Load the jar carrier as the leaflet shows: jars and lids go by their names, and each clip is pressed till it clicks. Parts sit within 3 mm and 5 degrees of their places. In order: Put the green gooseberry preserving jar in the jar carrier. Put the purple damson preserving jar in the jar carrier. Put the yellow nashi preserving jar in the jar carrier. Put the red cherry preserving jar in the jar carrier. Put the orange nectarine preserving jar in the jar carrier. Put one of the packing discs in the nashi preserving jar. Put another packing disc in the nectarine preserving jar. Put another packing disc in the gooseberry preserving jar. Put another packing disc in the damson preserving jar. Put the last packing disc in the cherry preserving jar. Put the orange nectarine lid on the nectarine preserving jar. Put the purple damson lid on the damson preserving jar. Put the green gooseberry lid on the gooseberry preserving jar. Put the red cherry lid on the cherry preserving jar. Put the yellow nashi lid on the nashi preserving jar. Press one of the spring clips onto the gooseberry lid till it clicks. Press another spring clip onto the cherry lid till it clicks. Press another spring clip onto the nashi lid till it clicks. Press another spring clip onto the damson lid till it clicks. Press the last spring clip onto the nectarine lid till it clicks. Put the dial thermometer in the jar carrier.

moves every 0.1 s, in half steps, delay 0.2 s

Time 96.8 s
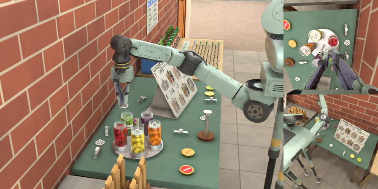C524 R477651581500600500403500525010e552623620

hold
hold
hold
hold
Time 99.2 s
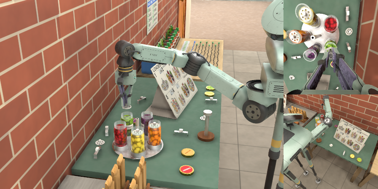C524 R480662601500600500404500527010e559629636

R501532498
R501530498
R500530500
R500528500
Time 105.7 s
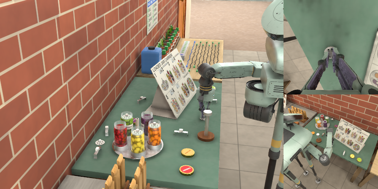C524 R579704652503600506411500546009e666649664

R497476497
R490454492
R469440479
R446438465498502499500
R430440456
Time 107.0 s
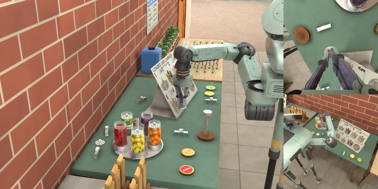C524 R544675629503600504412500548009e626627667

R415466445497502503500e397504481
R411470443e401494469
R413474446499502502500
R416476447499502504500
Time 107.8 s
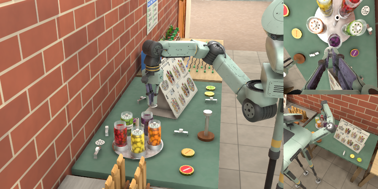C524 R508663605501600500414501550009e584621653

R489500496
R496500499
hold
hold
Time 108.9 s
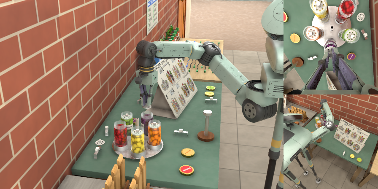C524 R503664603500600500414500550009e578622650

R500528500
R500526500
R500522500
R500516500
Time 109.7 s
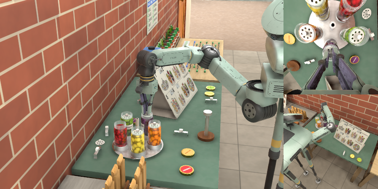C524 R503673603500600500414500550009e578626652

R500500500500502500511
hold
hold
hold
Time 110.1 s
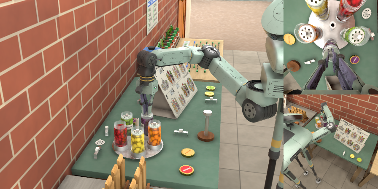C524 R503673603500600500414500551012e578626652

hold
hold
R498490499500498500500
R494468498500496500500
R482452492502488501530
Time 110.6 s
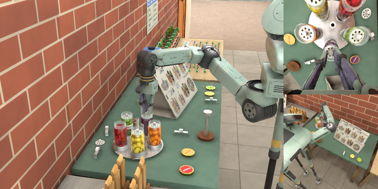C524 R503673603500600500414500551020e578625652

R461452483503476503500
R446460478505468504500
R439468476508464503500
R439478476508466503500
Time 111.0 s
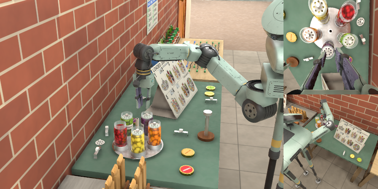C524 R496663600498600502407498536036e572622645

R439482476508466503500
R437486475508464503500
R436492477508464503500
R435504481509464503500
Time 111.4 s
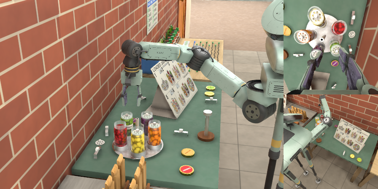C524 R482658595497600506401496511050e560622633

R434518484509464503500
R434536489508466503500
R435554493508466501500
R436570496510464501500
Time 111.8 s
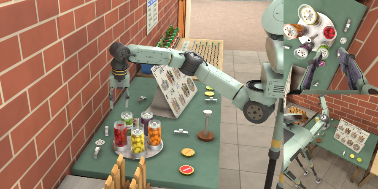C524 R469662591494599511401495484050e551626621

R437582498510464501500
R442586502508468501500
R448586504508470501500
R456578505506474502500
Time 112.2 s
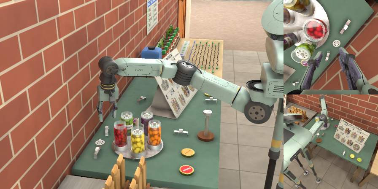C524 R457676591492599515407498462050e545632615

R467562504506482502500
R480540504504488501500
R489520501
R496506501
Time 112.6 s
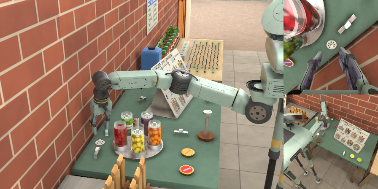C524 R448691591489598518415500447050e540642609

hold
hold
hold
hold
hold
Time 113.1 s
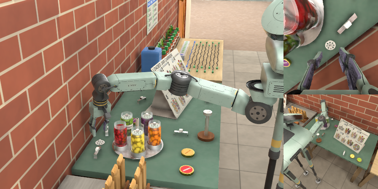C524 R448692591489598518416500446050e540642609

R502520501500500500482
R502540501500500500472
R501550503
R500546500
R500534500
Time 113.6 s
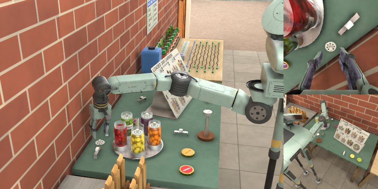C524 R448697591489598518416500446043e540645611

R500526500
R500514500
hold
hold
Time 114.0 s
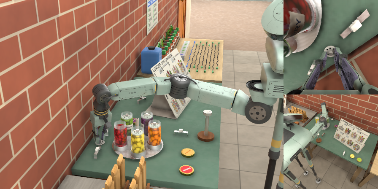C524 R448704591489598518416500446022e540648612

R500498500500500500478
hold
hold
hold
hold
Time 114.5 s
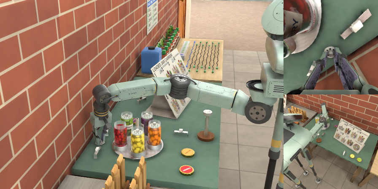C524 R448704591489598518416500446017e540648612

hold
hold
hold
hold
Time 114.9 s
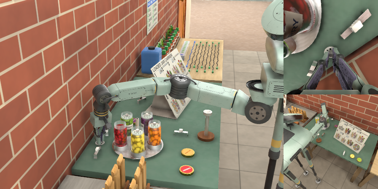C524 R448704591489598518416500446009e540648612

hold
R500476500
R502448501
R505418497498500499500
R510404495497500497500
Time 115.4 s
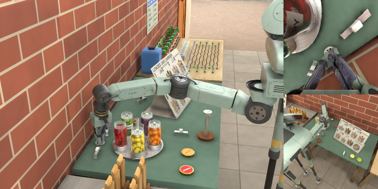C524 R448703592489598518416500446009e540647612

R516396489495502496500
R527394483493502496500
R540400482492502493500
R554412478490504492500
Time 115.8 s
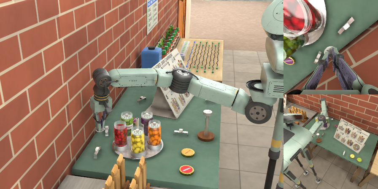C524 R450683590490598515415500447009e541638609

R569436468486504491500
R580462463485504489500
R572484467487504489500
R551498475490504492500
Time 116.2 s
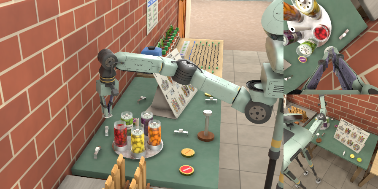C524 R461664585494600508414499448009e546629612

R528502486
R513502494497502497500
hold
hold
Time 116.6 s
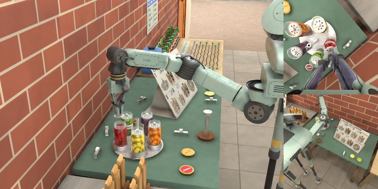C524 R473662579499600501413500451009e550628620

hold
hold
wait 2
R499514502
R499526504
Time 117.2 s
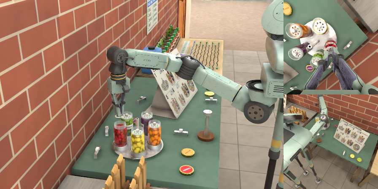C524 R473662579500600500413500451009e549628620

R499532504
R499530502
R500530500
R500526500
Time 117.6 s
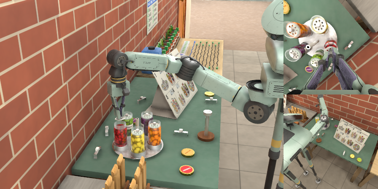C524 R473666580500600500413500451009e549630622

R500522500
R499518502
hold
hold
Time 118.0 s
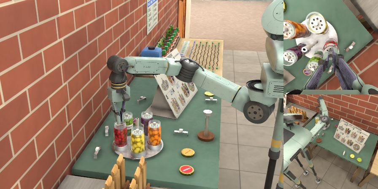C524 R473672580500600500413500451009e549632624

R501500498
hold
R500500500500498500511
hold
hold
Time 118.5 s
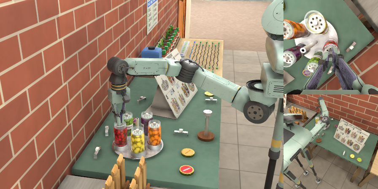C524 R473673580500600500413500451009e549633624

hold
R501498498
R505480497
R516458495500500500540
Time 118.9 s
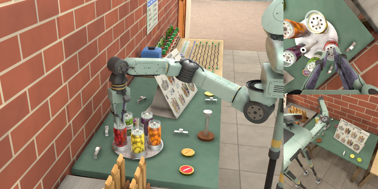C524 R473673580500600500413500450020e549633624

R544450487500500500540
R574458480500498500540
R594474476500498500540
R601490474499498497540
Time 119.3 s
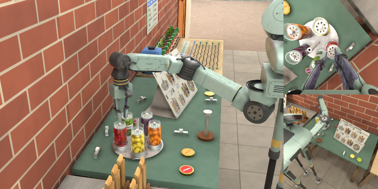C524 R480665578500600500413500450028e554628628

R603506475499498497540
R606516474
R605528476501498498500
R600538478
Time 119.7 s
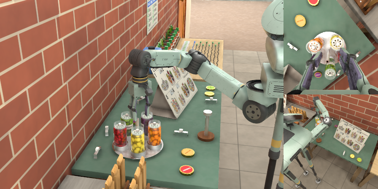C524 R498664573499600500414499449058e560626636

R598548484499498497500
R594554489
R590562494499498497500e530514535
R587566497
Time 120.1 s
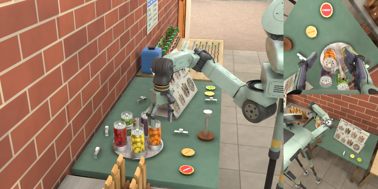C524 R522673568499600501415499447080e569628646

R580566501499498497500
R573566503
R558556504
R537538504
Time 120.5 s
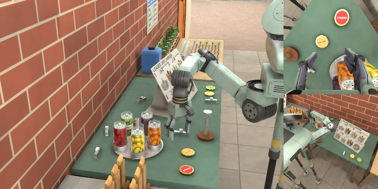C524 R538685568499600501416499446080e573630651

R520522502
R510510501
hold
hold
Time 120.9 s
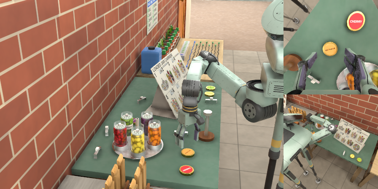C524 R548694569499600500416500446080e576634655

hold
hold
hold
R500520500
R500542500500498500491
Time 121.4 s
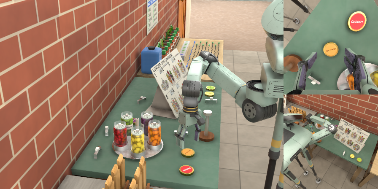C524 R548694569500600500416500446080e576634655

R500550500
R500546500500500500500
R500534500
R500524500
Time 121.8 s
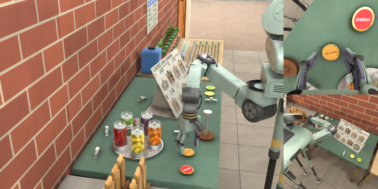C524 R548702569500600500416500446073e575637655

hold
hold
R499500502
R499500502500500500477
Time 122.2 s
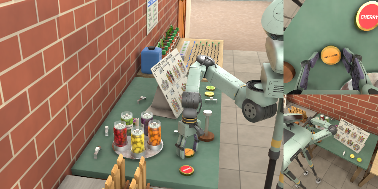C524 R548707569500600500416500446071e574639655

R500500500
hold
hold
hold
